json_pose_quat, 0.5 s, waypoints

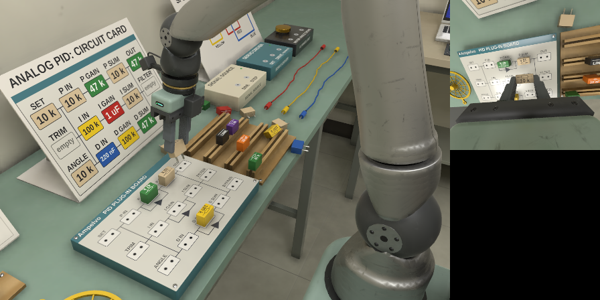R 476 -64 108, 7 9 -99, -7 -99 -10, 36. Camera 51 510 587, 39 -72 -58, -88 -48 0
{"arm": {"position": [0.476, -0.064, 0.108], "rotation": [0.048, -0.998, 0.038, -0.032], "gripper": 0.036}}

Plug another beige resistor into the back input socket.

{"arm": {"position": [0.493, 0.056, 0.084], "rotation": [0.006, -0.972, 0.007, -0.234], "gripper": 0.000}}
